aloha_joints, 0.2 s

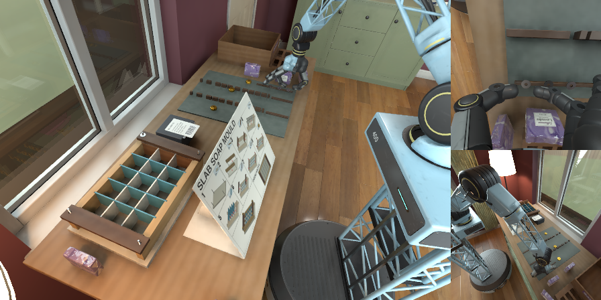R joints 71 55 3 92 -5 33 -52, 319 -677 34, 0 -1 -100, 98 -22 0, 26, tips 0 -26 158, 30 124 157, 0 24 160, -30 125 157. Torso joints 604. Base. Camera 549 500 726, 4 -70 -72, -99 -12 6
[1.243, 0.964, 0.056, 1.599, -0.091, 0.575, -0.913, 0.17, 0.000, -0.026, 0.158, 0.030, 0.124, 0.157, 0.000, 0.024, 0.160, -0.030, 0.125, 0.157, 0.604, 0.000, 0.000, 0.000]

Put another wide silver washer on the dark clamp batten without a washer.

[1.243, 0.973, 0.055, 1.596, -0.092, 0.567, -0.912, 0.17, 0.000, -0.026, 0.157, 0.030, 0.124, 0.157, 0.000, 0.024, 0.160, -0.030, 0.125, 0.157, 0.604, 0.000, 0.000, 0.000]
